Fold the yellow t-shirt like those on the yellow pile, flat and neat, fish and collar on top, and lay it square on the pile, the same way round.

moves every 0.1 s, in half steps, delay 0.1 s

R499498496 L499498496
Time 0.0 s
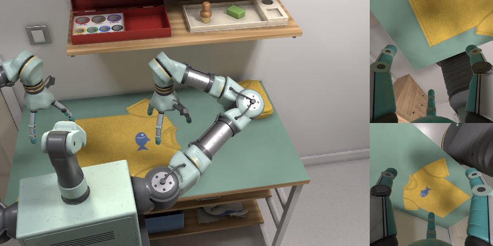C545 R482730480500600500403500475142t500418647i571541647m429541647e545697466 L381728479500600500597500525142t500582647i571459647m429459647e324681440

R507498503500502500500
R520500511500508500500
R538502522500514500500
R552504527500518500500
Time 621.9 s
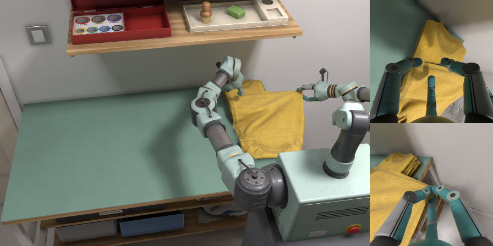C545 R636787596435547559569569522000t500496648i505504648m490507648e697726502 L556776586521585549533447578044t500530647i526485646m474485646e515728492

L499502494t500497500i498501500m502501500
L501506492t500496499i497502499m503502499
L502512489t500490497i489507496m511506496
L502516489t500497499i497502499m502501499
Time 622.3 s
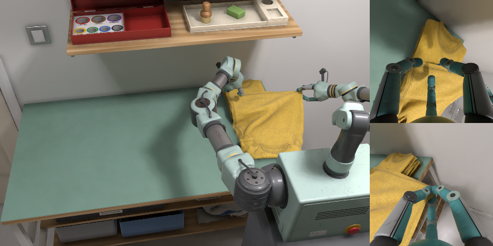C545 R636787596435547559569569522000t500496648i505504648m490507648e697726502 L556776586521585549533447578041t500528647i524486646m475486646e515728492

L502518487t500493498i492505498m507504498
L502520487t500504502i505497503m496498503
L502516487i505497502
L500512490
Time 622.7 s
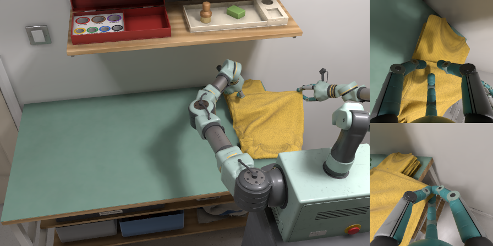C545 R636787596435547559569569522000t500496648i505504648m490507648e697726502 L556780584521585549534447578027t500522645i518490645m481489645e514730491

L501506494
hold
L499498496
hold
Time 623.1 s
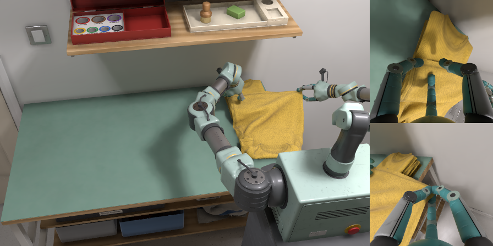C545 R636787596435547559569569522000t500496648i505504648m490507648e697726502 L557782584521585549533447578037t500527647i523487646m477487647e513731491

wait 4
L499500496
hold
L499502496
L499502496
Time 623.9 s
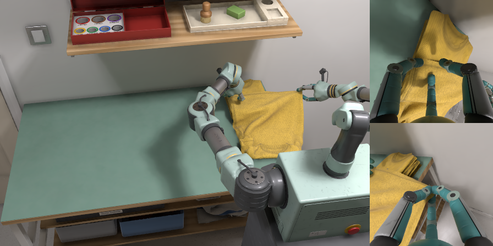C545 R636787596435547559569569522000t500496648i505504648m490507648e697726502 L557782583521585549533447578037t500527647i524487646m477487647e513731491

L499504496
L499504496
hold
L498502498
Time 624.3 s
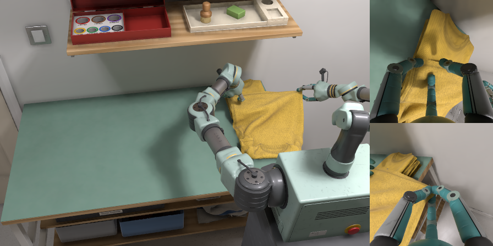C545 R636787596435547559569569522000t500496648i505504648m490507648e697726502 L557783583521585549533447578037t500527647i524487646m477487647e513732491

L500502498
L499504496
L499504496
L499506496m499499500
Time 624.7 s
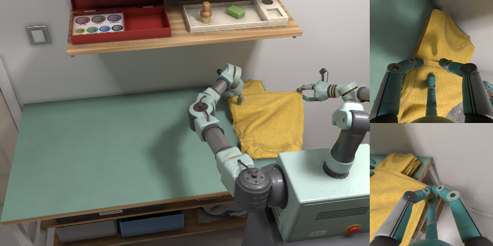C545 R636787596435547559569569522000t500496648i505504648m490507648e697726502 L557783584521585549533447578037t500527647i523487646m477487647e513732491

L500508498i500499501
L500498498m499498500
Li500498501
Lm499497500
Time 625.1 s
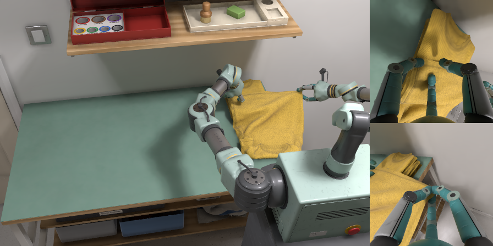C545 R636787596435547559569569522000t500496648i505504648m490507648e697726502 L557784583521585549533447578037t500527647i523488646m477488646e513732491

Li501498501
Li501498501
hold
Li501498501m499499501
hold
hold
Li501497501
hold
hold
Lm500499501
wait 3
Li502497500m499500500
hold
hold
